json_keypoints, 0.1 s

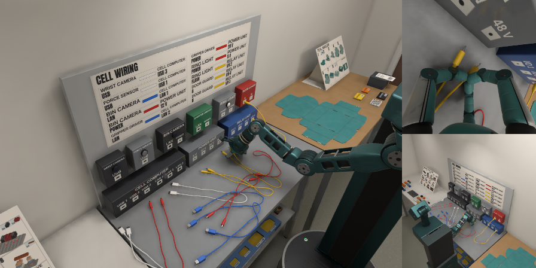R 142 -636 17, -24 -50 -83, -96 1 28, 3, tips 0 -12 136, 4 2 133, -11 6 138. Base. Camera 1056 7 976, -58 -55 -61, -69 72 1
{"arm": {"points": [171.0, -576.4, 116.5, 152.7, -636.5, 13.7, 130.7, -636.3, 20.0], "thumb": [0.0, -11.8, 136.4], "index": [4.2, 2.4, 133.3], "middle": [-10.9, 6.3, 137.6]}, "base": [0.0, 0.0, 0.000]}

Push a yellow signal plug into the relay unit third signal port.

{"arm": {"points": [172.0, -571.6, 134.3, 152.1, -631.7, 31.9, 132.9, -631.5, 37.5], "thumb": [0.0, -6.0, 132.8], "index": [1.7, 0.7, 130.9], "middle": [-1.0, 0.3, 130.4]}}
